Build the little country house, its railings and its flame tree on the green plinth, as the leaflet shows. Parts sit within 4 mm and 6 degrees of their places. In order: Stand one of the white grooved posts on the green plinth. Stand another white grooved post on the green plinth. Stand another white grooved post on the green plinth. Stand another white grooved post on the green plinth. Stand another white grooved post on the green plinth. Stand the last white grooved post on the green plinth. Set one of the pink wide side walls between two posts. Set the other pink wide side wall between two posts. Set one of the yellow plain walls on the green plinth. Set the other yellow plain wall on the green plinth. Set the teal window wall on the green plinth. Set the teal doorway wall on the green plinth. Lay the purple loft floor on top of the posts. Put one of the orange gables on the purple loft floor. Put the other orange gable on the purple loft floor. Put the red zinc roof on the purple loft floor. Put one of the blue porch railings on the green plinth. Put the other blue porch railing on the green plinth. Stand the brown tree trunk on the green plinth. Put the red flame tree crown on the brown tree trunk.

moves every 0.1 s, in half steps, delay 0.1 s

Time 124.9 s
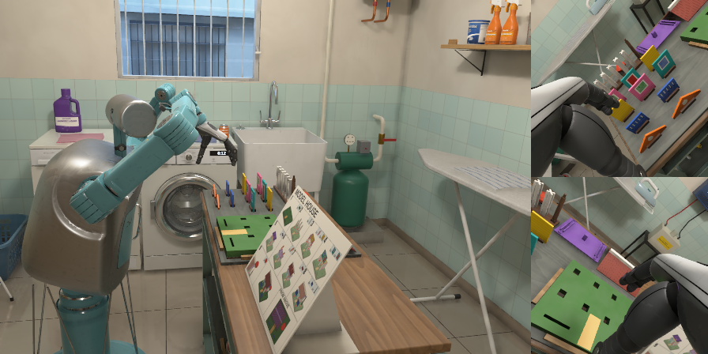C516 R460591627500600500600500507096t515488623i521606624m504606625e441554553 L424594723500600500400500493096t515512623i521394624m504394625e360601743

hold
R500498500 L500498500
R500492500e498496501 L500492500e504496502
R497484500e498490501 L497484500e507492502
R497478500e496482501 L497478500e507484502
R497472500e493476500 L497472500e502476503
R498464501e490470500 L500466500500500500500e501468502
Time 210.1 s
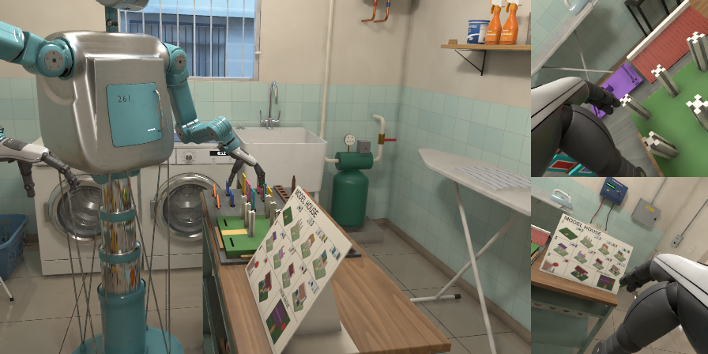C516 R381577496533592521594470482096t515488623i521606624m504606625e309486517 L485617648495600499402495479096t515512623i524395624m506394625e426580706

L501502552t500488501i500512501m500507500
L499502563500500497500t500484501i500516501m500512500e487474560
L500504564t500486500i500513500m500512500
L502506566t500487500i500512500m500512500
L502506566t500486500i500513500m500512500
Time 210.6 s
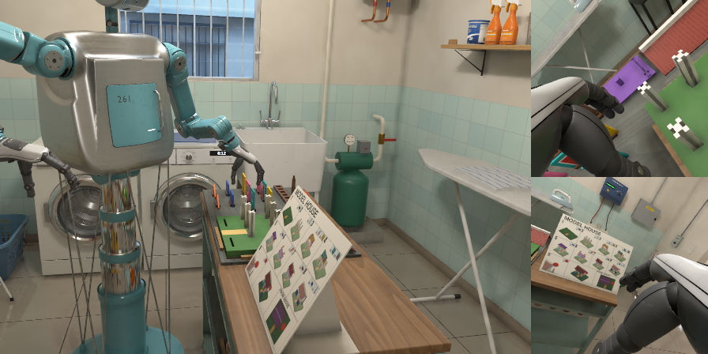C516 R381577496534592521594470482096t515488623i521606624m504606625e309486517 L485617660496600499402496479074t515497624i524410625m506405625e422575718

L501508569502500499500t500486500i500513500m501512500
L501508569t500488500i500512500m501512500
L500510567500500497500t500491500i500505500m500512500
L501510569t500499500i500505500m500511500e477454547
L500510570t500498500i500503500m500505500
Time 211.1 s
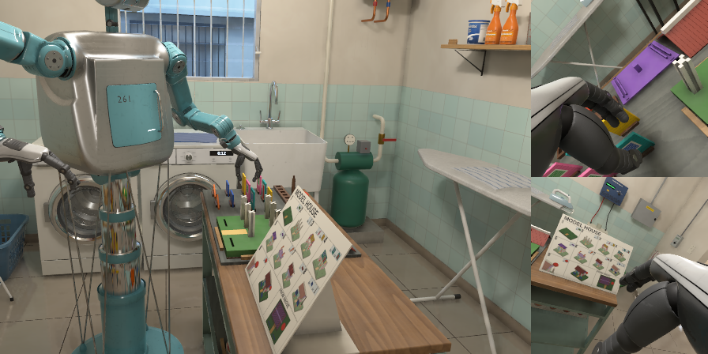C516 R381577496534592521594470482096t515488623i521606624m504606625e309486517 L485620679497600499402497479038t515478624i524427625m507423625e416565731

L501510569t500501500i500501500m500500499
L500510567502500499500t500495499i500502499m500501499
L500510567t500501500i500499500m499500500
L500512567500500497500t500497500i500502500m500502500
L502512566t500495499i500503500m500504500
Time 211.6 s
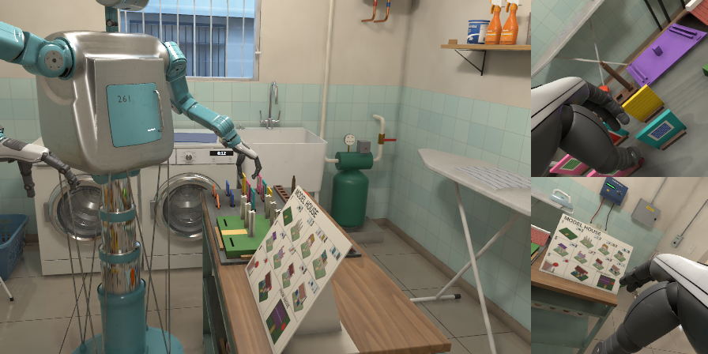C516 R381577496534592521594470482096t515488623i521606624m504606625e309486517 L485622697498600500402498479031t515476624i524430625m506429625e410553740

L501514562t501492498i500504499m500504499e489470518
L502514556502500499500t500500501i500499500m500499500
L502516546t500504501i500498501m500499501
L499518536
L498520524
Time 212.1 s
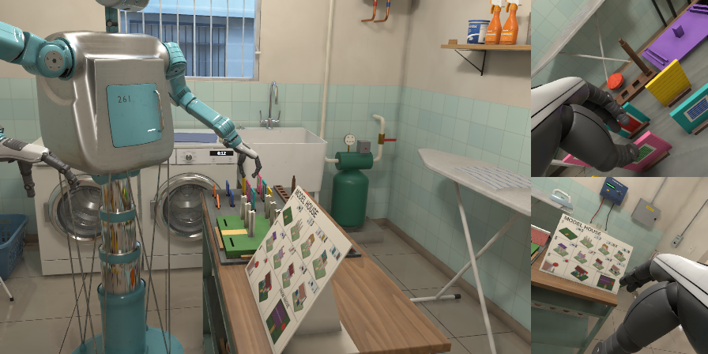C516 R381577496534592521594470482096t515488623i521606624m504606625e309486517 L486626713500600500402500479028t515474624i524431625m506431625e406547745

L498518514
L499512506
L501504502
hold
hold
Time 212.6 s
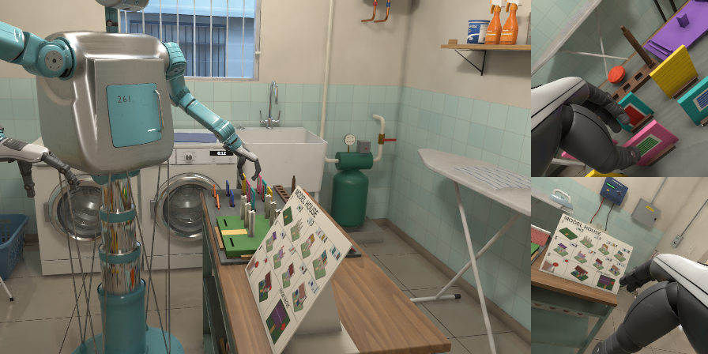C516 R381577496533592521594470482096t515488623i521606624m504606625e309486517 L485630716500600500402500479030t515476624i524431626m506431625e406547744

L500512500t500497500i500504500m500503500
L500524497499502498500t500495500i500506500m500505500
L500528497i500506500m500505500
L500528500t500496500i500506500m500506500
L500522500t500496500i500506500m500505500
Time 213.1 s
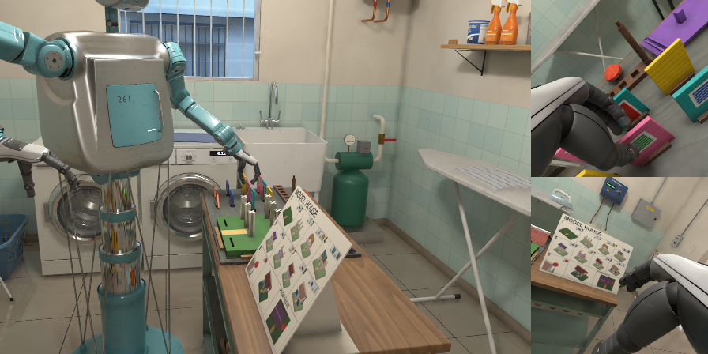C516 R381577496533592521594470482096t515488623i521606624m504606625e309486517 L486635716500600500402500480019t515471624i524437626m506436626e405551742

L500516500i500506500m500506500
L500508500t500496500i500507499m500506499
Lt500496500i500507499m500506499
Lt500496500i500506500m500505500
Lt500496500i500504500m500504500
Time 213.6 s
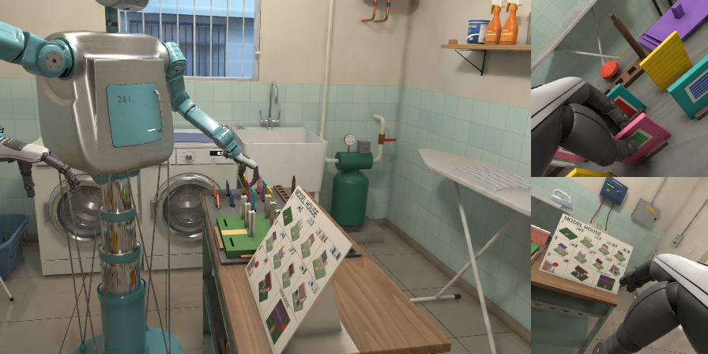C516 R381577496533592521594470482096t515488623i521606624m504606625e309486517 L486637716500600500402500480006t516466624i524446625m506445625e405552741

Lt500501500i500499500m500504500
Lt500495499i499503499m500501499
Lt501489496i498505498m500503498
Lt501483494i498508497m499505497
hold
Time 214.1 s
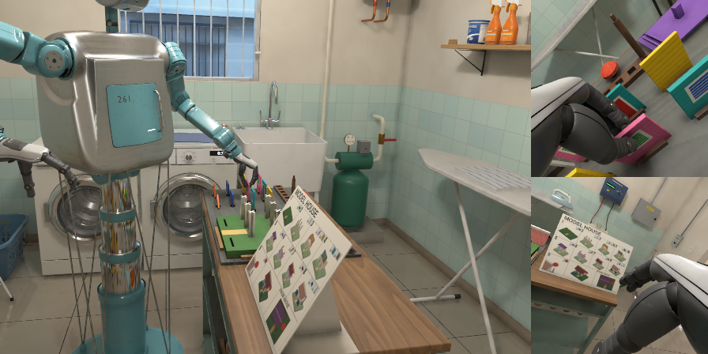C516 R381577496533592521594470482096t515488623i521606624m504606625e309486517 L486637716500600500402500480002t516464624i523447626m506447625e405552741

Li498509497m499507497
L500498500
L500482500
L500464500e505472516
L498446494500506500500
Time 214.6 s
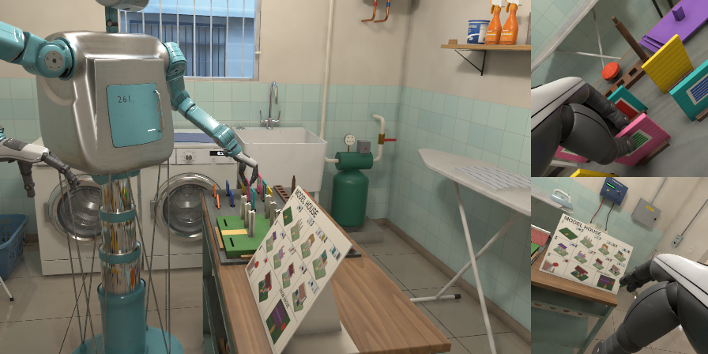C516 R381577496534592521594470482096t515488623i521606624m504606625e309486517 L486634716500600500402500480001t515464624i523448626m506448625e406549743

L497434482500514500500e497458522
L493430458500524500500e486478511
L493432433500530500500e483496500
L493442420500534500500e488514491
L497454412500536500500e508518491
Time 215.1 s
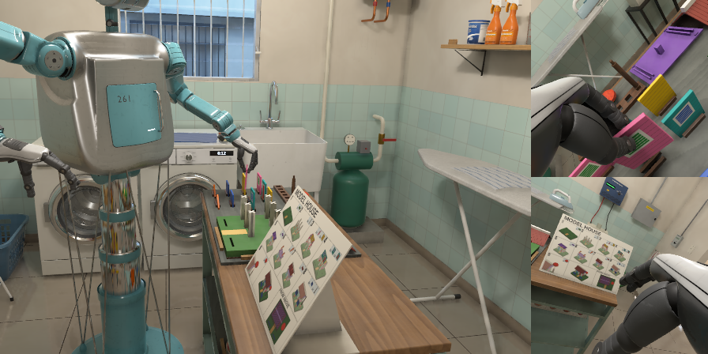C516 R381577496534592521594470482096t515488623i521606624m504606625e309486517 L484616703501600500400501503001t515464624i523448626m506447625e403545745

L502464409500536500500e534510499
L507470408499536498500e558500504
L509474408497538500500e572498504
L512478409498538501500e582500499
L515482409498536501500e590500491
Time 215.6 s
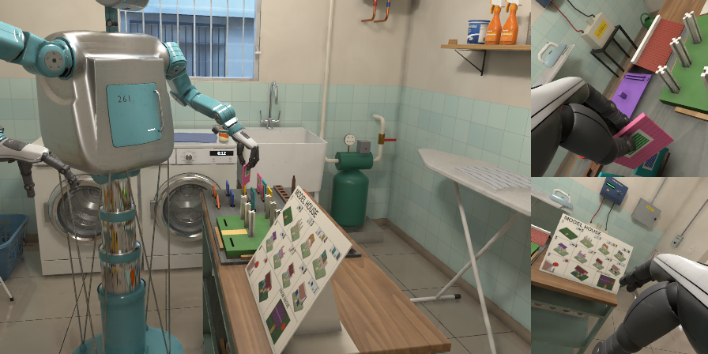C516 R381577496533592521594470482096t515488623i521606624m504606625e309486517 L485609681501600499406501533001t515464624i523448626m506447625e414547745

L517484408497536500500e594500483
L519486409499536498500e595500477
L522486409499536498500e593500468
L525488409497536500500e586506459
L525490409497536500500e574518448
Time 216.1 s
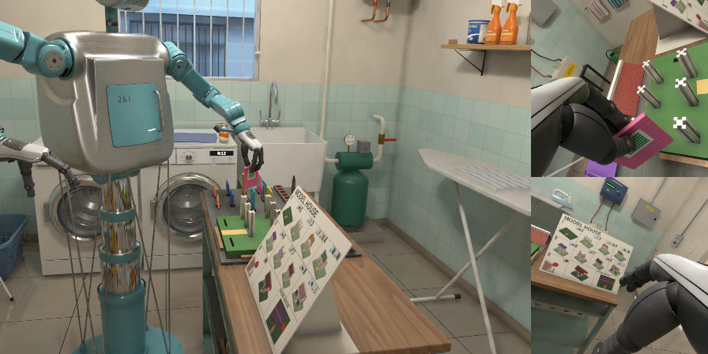C516 R381577496533592521594470482096t515488623i521606624m504606625e309486517 L490605656501600499422502563001t515464624i523448626m506447625e439547739

L527490408497536500500e563528441
L527490408497536500500e556532434
L525492407497536500500e550534426
L525492407497536500500e546532421
L524494408497536500500e545528417
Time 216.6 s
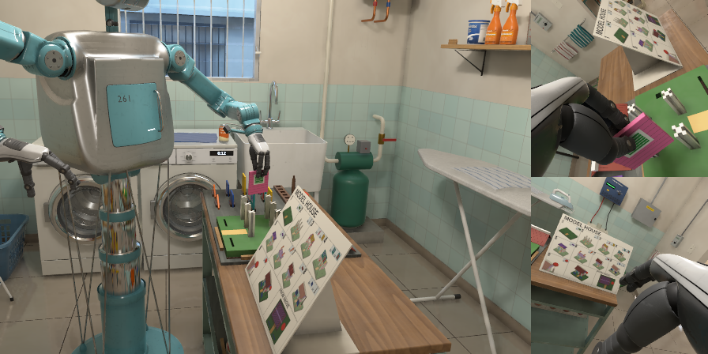C516 R381577496533592521594470482096t515488623i521606624m504606625e309486517 L497602632501600498447503585001t515464624i523448626m506447625e456554723

L522498409499536498500e541522415
L520504413499536498500e536516414
L515510422497532500500
L508520447498522501500
L504526472500512500500
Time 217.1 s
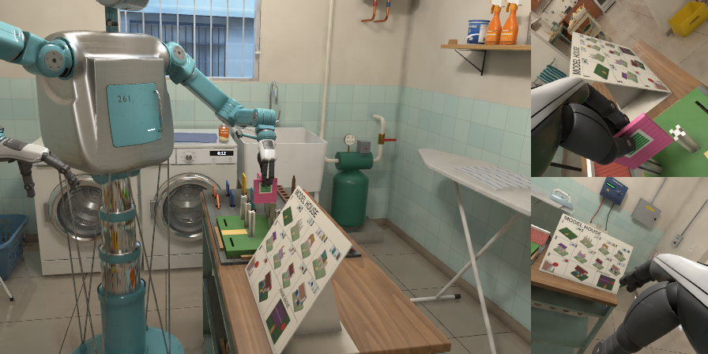C516 R381577496533592521594470482096t515488623i521606624m504606625e309486517 L502604609500600496476504597001t515464624i523448626m506447625e466560700

L502518489
L500506497
L500500500499500498500
hold
hold
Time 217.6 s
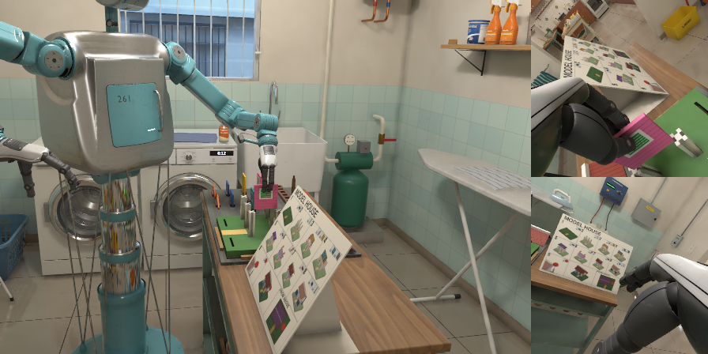C516 R381577496533592521594470482096t515488623i521606624m504606625e309486517 L503607607501600496480504598001t515464624i523448626m506447625e467561696

L501506502496498501500
L501510504492496503500
L500510503494498502500t501486496i498509496m500506497
L500510500
L500510500
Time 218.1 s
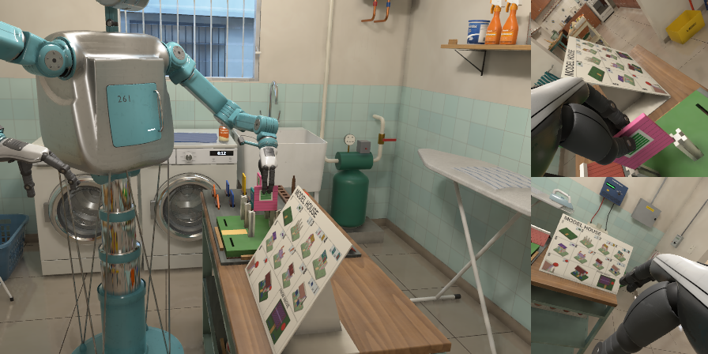C516 R381577496534592521594470482096t515488623i521606624m504606625e309486517 L503609607500600492478507597001t515464624i523449625m506447625e465562697

L500510500
hold
hold
hold
L500516500500498500500
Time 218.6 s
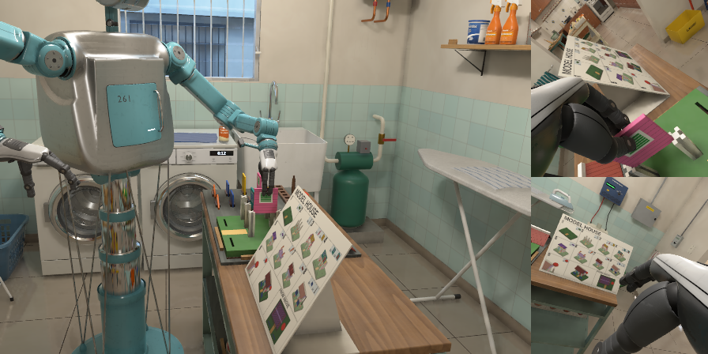C516 R381577496534592521594470482096t515488623i521606624m504606625e309486517 L503610607500600492478507597001t515464624i523448625m506447625e465562697

L500534500
L498548501502498499500
L500552500502498499500
L499554498502498499500
L500552500502498499500
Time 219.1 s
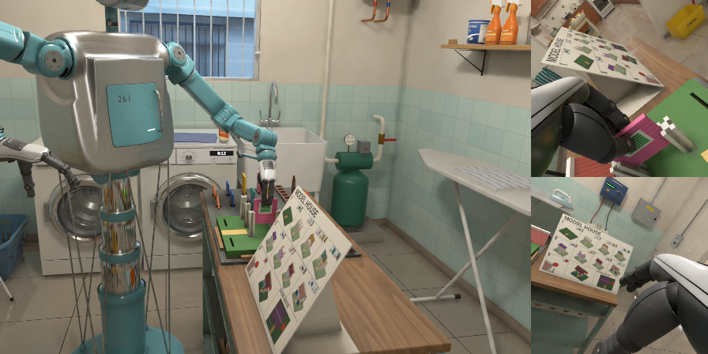C516 R381577496533592521594470482096t515488623i521606624m504606625e309486517 L503621607500600493477506597001t515464624i523448625m506447625e463565695

L500544500502498499500
L500534500502498499500
L499522498
L500514500
hold
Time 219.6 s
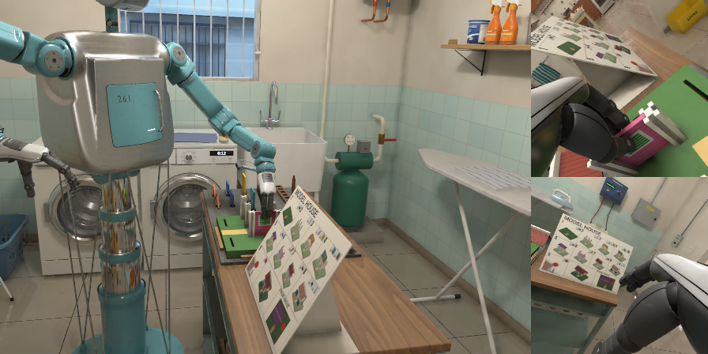C516 R381577496533592521594470482096t515488623i521606624m504606625e309486517 L503630607501600495475506597001t515464624i523448625m506447625e460568692

L500502500
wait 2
Lt501493498i499504499m500503499
L501500502t500499500i500500501m500501500
Lt500501500i500499500m500499500
Lt500502500i500499499m500498499
Lt500502499i500497499m500498499
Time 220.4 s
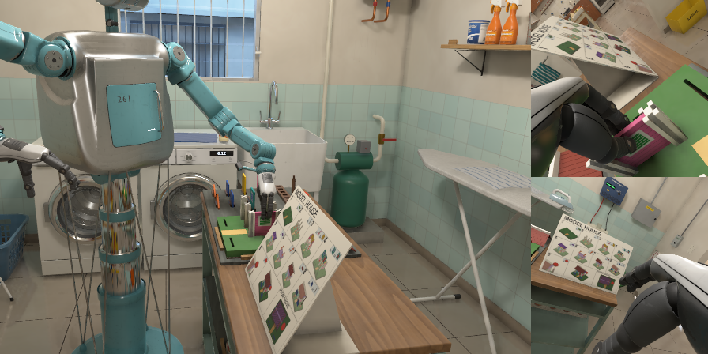C516 R381577496534592521594470482096t515488623i521606624m504606625e309486517 L503630607501600495475506597003t515465625i524447626m506446626e460568692

Lt500502500i500496500m500497500
Lt500506500i500490500m500492500
Lt500504500
Lt500502500m500494500
L500496500
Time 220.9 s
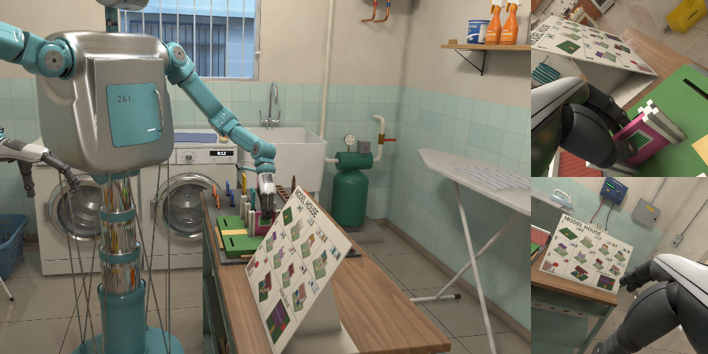C516 R381577496534592521594470482096t515488623i521606624m504606625e309486517 L503630607501600495475505597018t515471624i523438625m506438625e460568692

L500482500t500505500i500494500m500493500
L500466500i500494500
L499456506500496500500
L499458516500494500500
L498470544501486502500
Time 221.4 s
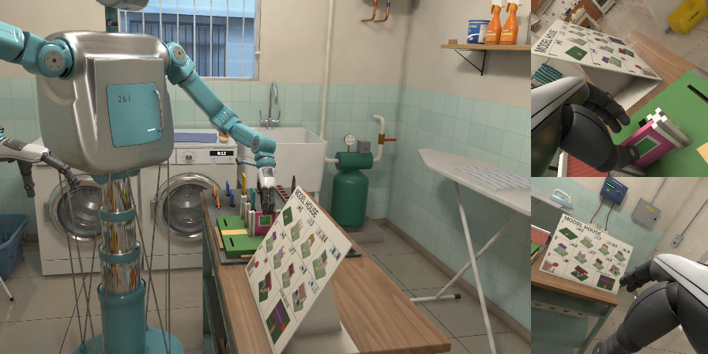C516 R381577496534592521594470482096t515488623i521606624m504606625e309486517 L503623608501600495474506596029t515475624i524431625m506431625e461566696

L498482571501478502500
L496492592501472502500
L495498604501468502500
L495500608501466502500
L495502608500466500500
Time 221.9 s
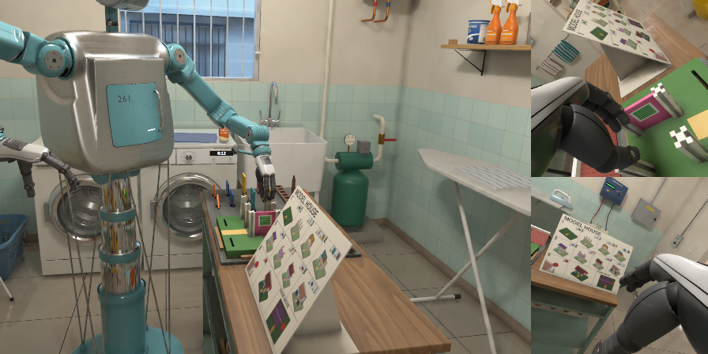C516 R381577496534592521594470482096t515488623i521606624m504606625e309486517 L502620627501600496454504589030t515475624i524431625m506431625e456562713

L495502608501466502500
L495504608501466502500
L495506608501466502500
L495506608501468502500e448468554
L495506608503468500500
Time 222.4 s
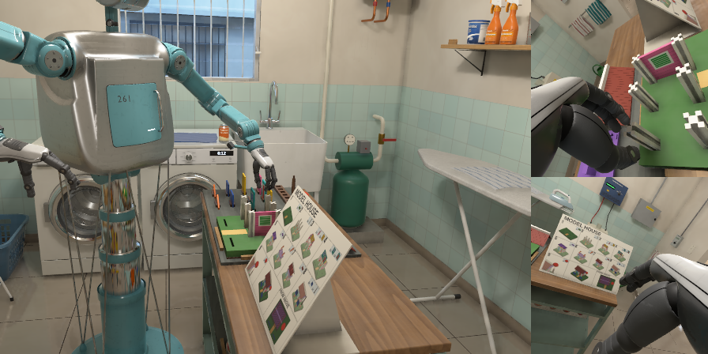C516 R381577496534592521594470482096t515488623i521606624m504606625e309486517 L501620657501600496428504570030t515475624i524431625m506431625e444552733

L495508608503466500500
L495508608501466502500
L496508610501466502500
L495508611503466500500
L495508608503466500500
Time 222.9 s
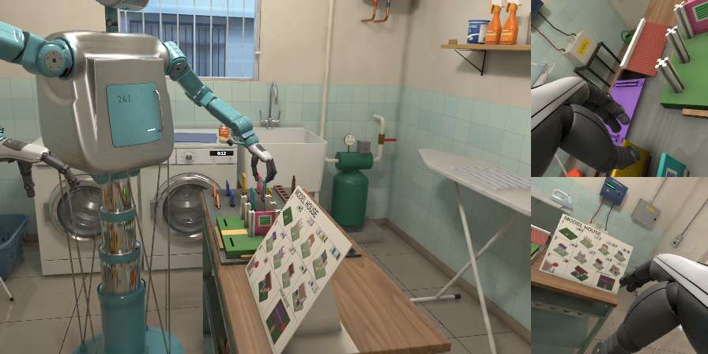C516 R381577496534592521594470482096t515488623i521606624m504606625e309486517 L500622689501600497409503542030t515475624i524431625m506431625e425545745

L495508608504466502500
L495508608501466502500
L495508608501466502500
L495510608503466500500
L495510608503466500500
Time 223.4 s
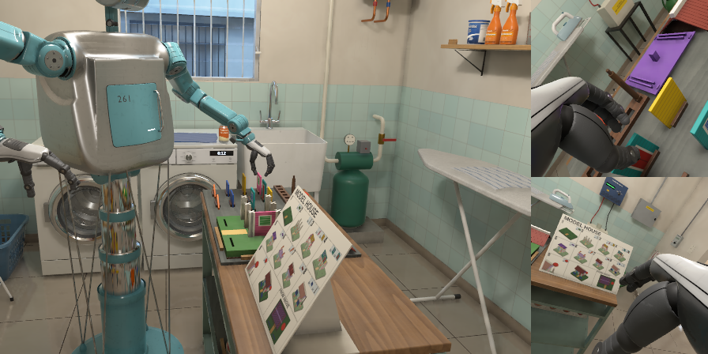C516 R381577496534592521594470482096t515488623i521606624m504606625e309486517 L498623715501600498401501514030t515475624i524431625m506431625e415543747

L497510607503466500500
L497512600501468502500e478516491
L495514588501472502500
L497522560501480502500
L499524533502490499500
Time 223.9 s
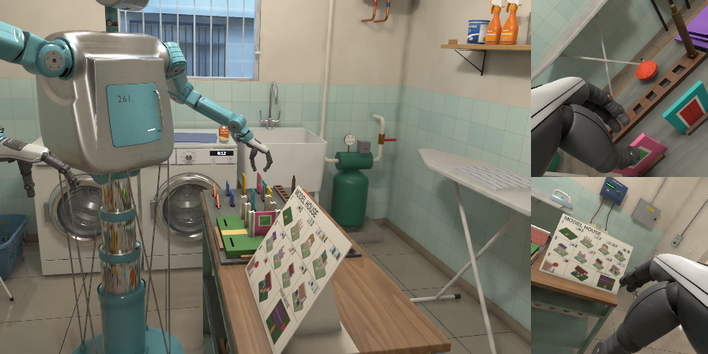C516 R381577496534592521594470482096t515488623i521606624m504606625e309486517 L497627744500600499402500483030t515475624i524431625m506431625e409545745

L500516513502496499500
hold
hold
hold
L502512499t501497500i500503500m500502500
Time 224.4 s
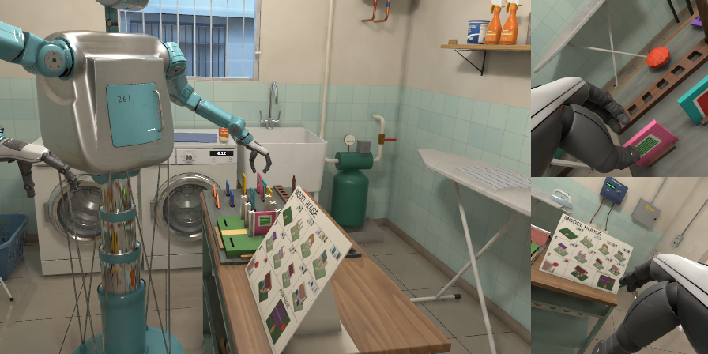C516 R381577496533592521594470482096t515488623i521606624m504606625e309486517 L497630747500600500402500480030t515475624i524431625m506431625e410547745

L502524499t501495500i500505500m500504500
L500528500m500504500
L500528500t500496500i500505500m500504500
L500524500t500496500i500505500m500504500
L500516500i500505500m500504500
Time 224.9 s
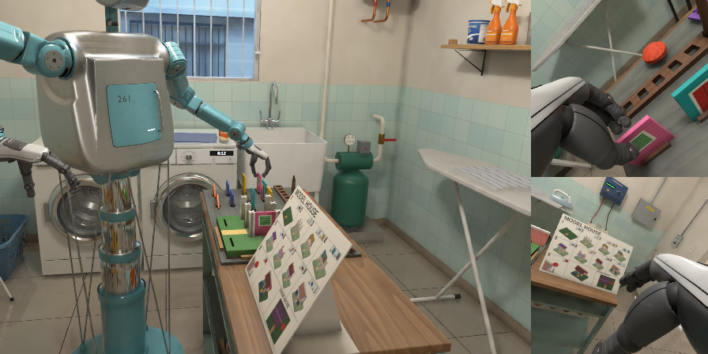C516 R381577496533592521594470482096t515488623i521606624m504606625e309486517 L497635747500600500402500480020t515470624i524436625m506435625e411550743

Lt500496500i500505500m500504500
L500502500t500496500i500505500m500504500
Lt500496500i500505500m500504500
Lt500496500i500505500m500505500
Lt500496500i500506500m500505500
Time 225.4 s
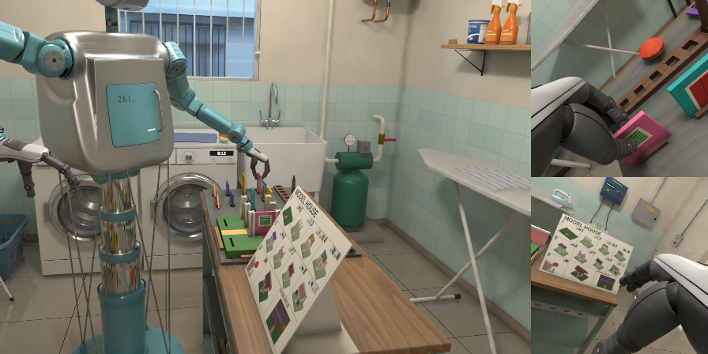C516 R381577496533592521594470482096t515488623i521606624m504606625e309486517 L497638747500600500402500480008t516465624i524443626m506441625e412551742

Lt499500500i500503500m500505500
Li500500499m500505500
Lt500496499i499504499m500501500
Lt501489496i499506498m500502498
Lt502483494i498509497m499504497
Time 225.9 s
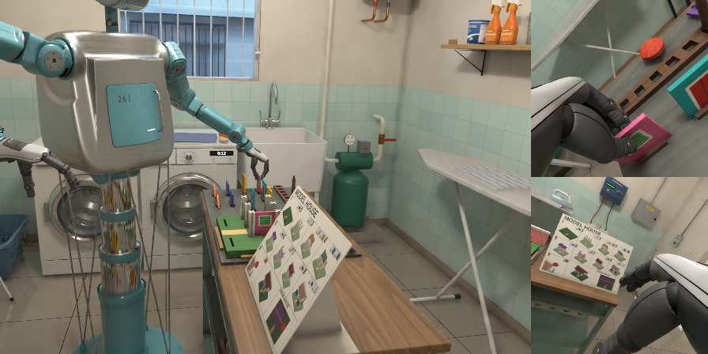C516 R381577496534592521594470482096t515488623i521606624m504606625e309486517 L497638747500600500402500480004t515465625i524446626m507447626e412551742

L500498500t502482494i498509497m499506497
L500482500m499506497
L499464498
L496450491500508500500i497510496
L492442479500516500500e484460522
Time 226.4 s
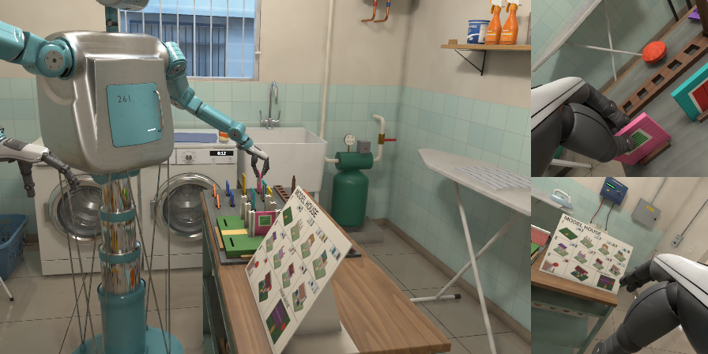C516 R381577496533592521594470482096t515488623i521606624m504606625e309486517 L497632746500600500402500480001t515462624i524447626m506446625e410547744

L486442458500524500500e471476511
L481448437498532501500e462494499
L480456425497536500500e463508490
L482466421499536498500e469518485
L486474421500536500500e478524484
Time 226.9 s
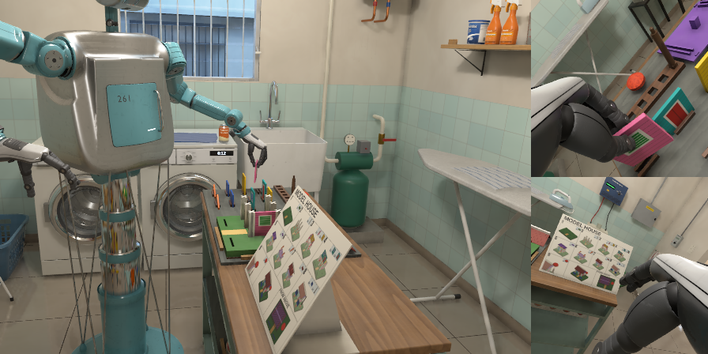C516 R381577496534592521594470482096t515488623i521606624m504606625e309486517 L493619734500600500400501504001t515462624i524447626m506446625e402545745

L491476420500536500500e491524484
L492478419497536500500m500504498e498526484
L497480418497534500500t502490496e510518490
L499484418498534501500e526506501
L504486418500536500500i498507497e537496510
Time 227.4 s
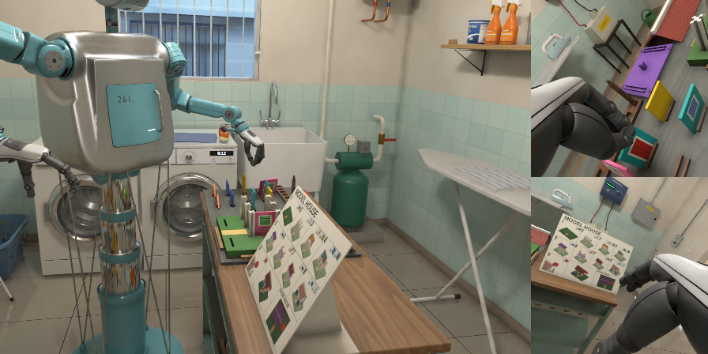C516 R381577496534592521594470482096t515488623i521606624m504606625e309486517 L490612710501600499408502539000t515457623i523450625m506449623e402551741

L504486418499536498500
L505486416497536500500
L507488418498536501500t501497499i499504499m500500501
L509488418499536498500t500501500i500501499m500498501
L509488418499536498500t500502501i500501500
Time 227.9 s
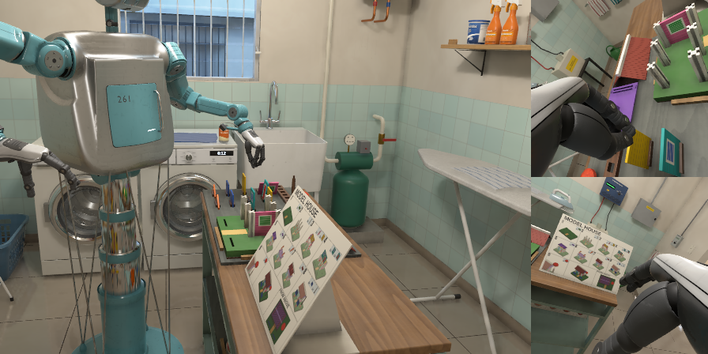C516 R381577496533592521594470482096t515488623i521606624m504606625e309486517 L492609690501600498424502565000t515457623i523450625m506449624e413550743

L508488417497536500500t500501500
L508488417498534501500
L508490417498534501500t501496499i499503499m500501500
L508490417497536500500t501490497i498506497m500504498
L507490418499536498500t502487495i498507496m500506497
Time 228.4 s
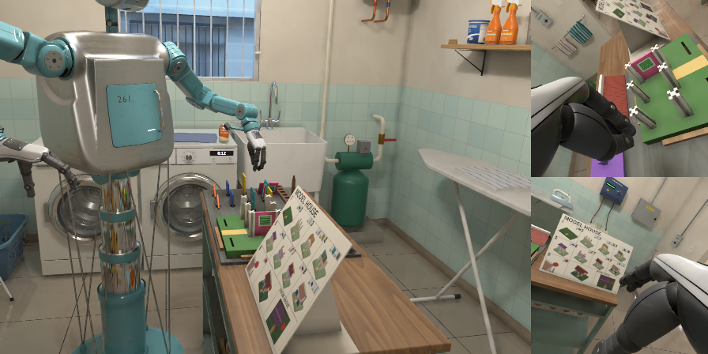C516 R381577496533592521594470482096t515488623i521606624m504606625e309486517 L494606665501600497452503588000t515459623i523450625m506448624e437549739

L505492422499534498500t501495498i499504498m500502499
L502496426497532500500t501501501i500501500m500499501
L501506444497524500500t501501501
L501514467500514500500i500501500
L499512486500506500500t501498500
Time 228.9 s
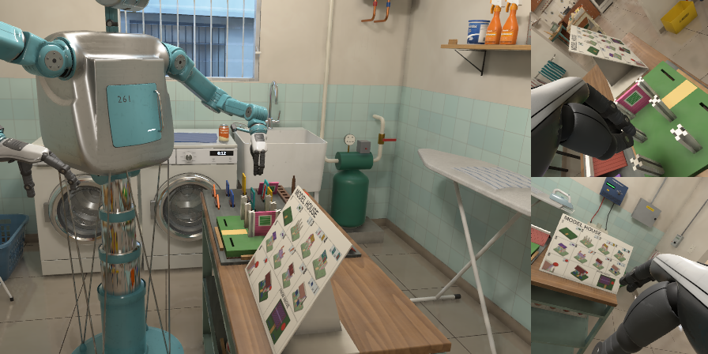C516 R381577496533592521594470482096t515488623i521606624m504606625e309486517 L495605648501600497477503597000t515459624i524450625m506448625e449552731

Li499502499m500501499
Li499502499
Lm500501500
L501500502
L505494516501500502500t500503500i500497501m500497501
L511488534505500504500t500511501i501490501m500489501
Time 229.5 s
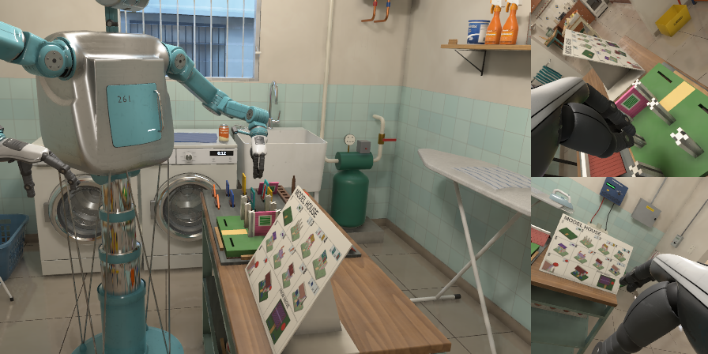C516 R381577496533592521594470482096t515488623i521606624m504606625e309486517 L495607646501600497480503598000t515458624i524450625m506448625e450553729

L518490559512500506500t500516501i501486501m500486501e504470519
L525494581516498508500t500514500i500486500m500487500
L528496591519498509500i500490499
L530498595520500510500
L531498596520500510500
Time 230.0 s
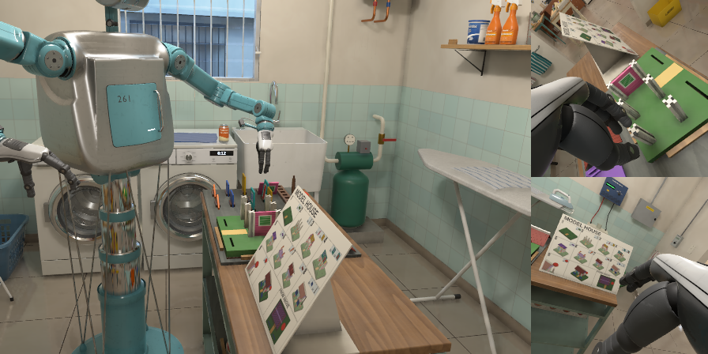C516 R381577496534592521594470482096t515488623i521606624m504606625e309486517 L500605664495600508479492597025t515474624i524434626m506433625e451544734

L531500599520500510500
L530502597520498510500
L530502597520498510500
L530502597520500510500
L530504597521500512500
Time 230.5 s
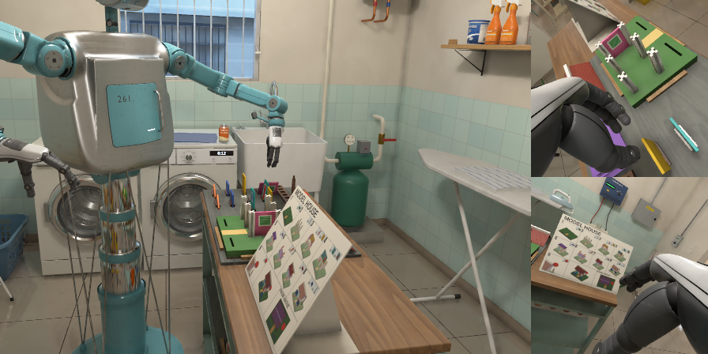C516 R381577496534592521594470482096t515488623i521606624m504606625e309486517 L508605691485596525480473594028t515475624i524432625m506432625e454535737

L530506597523498511500
L530506597522498509500
L530508595519500509500
L527512587519500509500
L522516566515500506500
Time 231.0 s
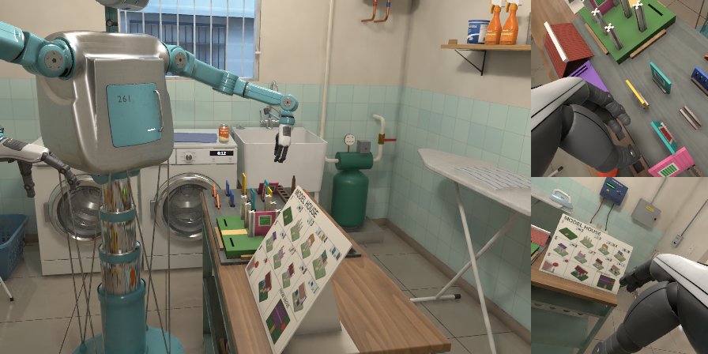C516 R381577496534592521594470482096t515488623i521606624m504606625e309486517 L516606718476588541482455587028t515475624i524432625m506432625e459535733

L515516544512500503500
L505510521
L502504506
hold
hold
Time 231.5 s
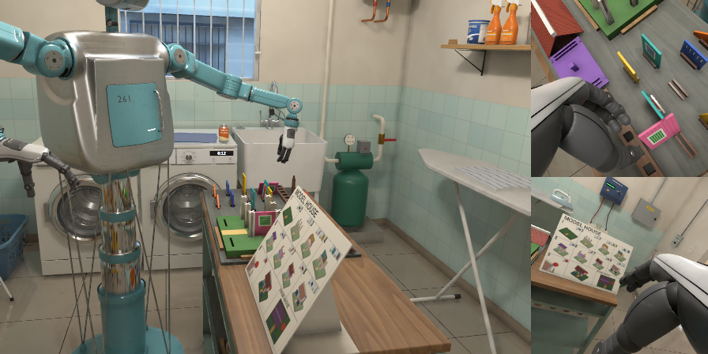C516 R381577496533592521594470482096t515488623i521606624m504606625e309486517 L519608729473584548484447583028t515475624i524432625m506432625e463538728

hold
R500510500e500508500 L500508500e500512497
R500524500e500524500 L500522500e500530497
R500540500e500538500 L499540498e500544497
R502550499e499548498 L502550499501500502500e502550493
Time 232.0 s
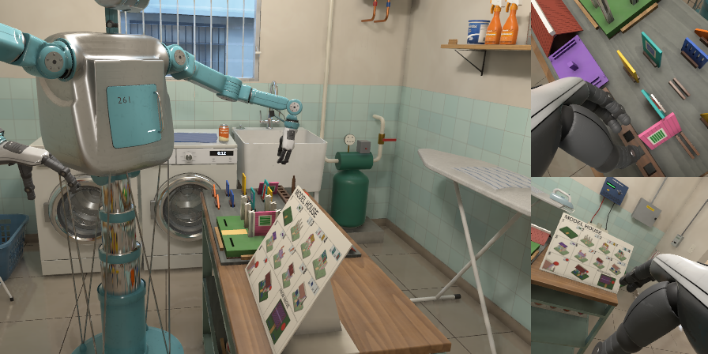C516 R381581496533592521594470482096t515488623i521606624m504606625e309491517 L519612729473583548484447583028t515475624i524432625m506432625e463543728

R502548499e499548498 L500550500e502550496
R500544500e502542499 L500546500e500548500
R498542501e502540499 L500542500e498546501
R500542500e502540499 L500542500e498544501
R502542499e502540499 L500542500e498544501
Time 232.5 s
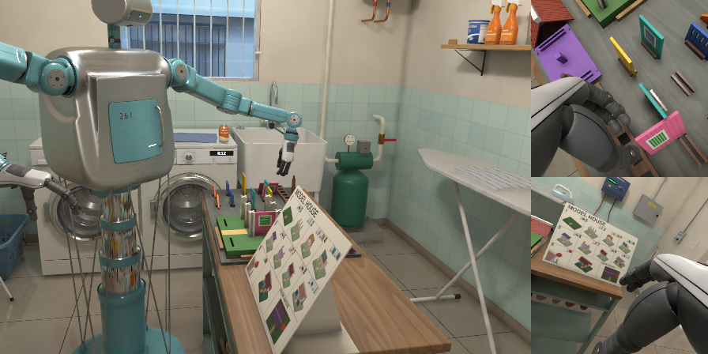C516 R381592496533592521594470482096t515488623i521606624m504606625e310501516 L519624729473583549484446583028t515475624i524432625m506432625e463554727

R500540500e503538500 L500540500e498544501
R500534500e504532502 L500534500e498542504
R500522500e504522505 L500522500e498534507
R500508500 Le498516504
L500500500499500498500
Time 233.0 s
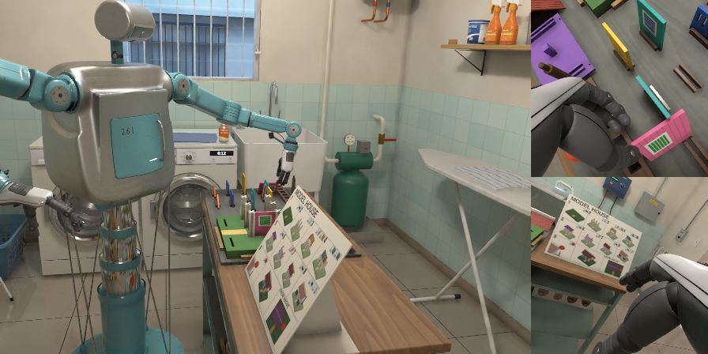C516 R382602496534592521594470482096t515488623i521606624m504606625e310510517 L518633729473583549484446583028t515475624i524432625m506432625e463565728

hold
hold
hold
L498514507
L494526512
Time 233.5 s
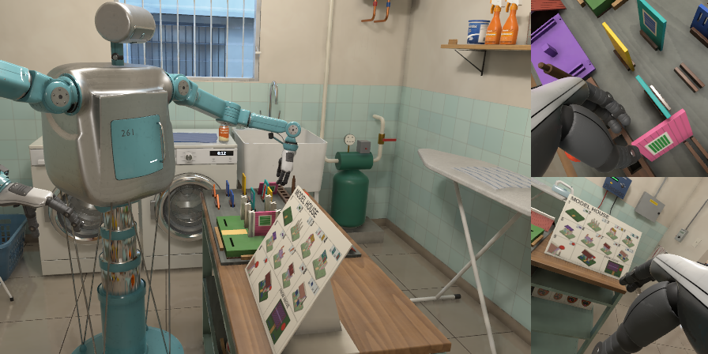C516 R381602496534592521594470482096t515488623i521606624m504606625e310510517 L519633728473583548484447583028t515475624i524432625m506432625e462565728

L489536518
L488540524501500502500
L488538521
L490532517
L491526514
